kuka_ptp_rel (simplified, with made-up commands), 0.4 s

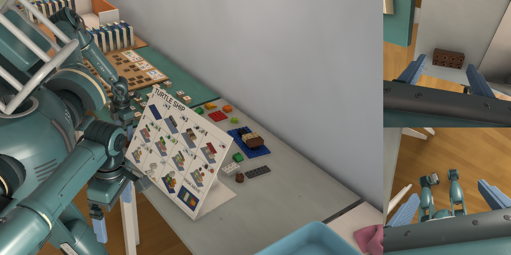R joints 116 40 -87 120 -62 97 -98, 330 -124 1112, 0 0 -100, 0 -100 0, 110. L joints 54 134 -117 117 -88 31 31, 16 550 810, 0 1 -100, 82 -57 0, 77. Torso joints 387. Base. Camera 676 -697 1795, -24 79 -57, 95 30 1

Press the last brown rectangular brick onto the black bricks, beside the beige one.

R: PTP_REL {A1 -0.05, A2 0.00, A3 -0.03, A4 -0.07, A5 -0.05, A6 0.00, A7 -0.07}
L: PTP_REL {A1 0.00, A2 -1.45, A3 -1.22, A4 -0.22, A5 -2.20, A6 -1.36, A7 3.56}
